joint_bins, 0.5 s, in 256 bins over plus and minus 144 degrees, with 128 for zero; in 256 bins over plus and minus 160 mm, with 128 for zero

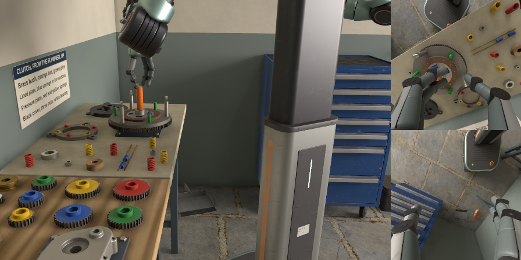R joints -23 51 133 46 -96 -58, 301 -339 227, 0 0 -100, 0 100 0, 126, tips 0 -75 146, 12 74 147, -12 74 147. L joints -18 35 128 33 -103 -39, 317 322 202, 0 0 -100, -50 87 0, 31, tips 0 25 146, 12 -23 147, -12 -23 147. Torso joints 917. Base. Camera -856 742 455, 83 -45 -32, -47 -88 1

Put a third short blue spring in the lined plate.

129 127 126 128 127 126 255 128 128 128 128 128 128 128 128 128 130 126 127 126 126 126 62 128 128 128 128 128 128 128 128 128 128 84 154 128
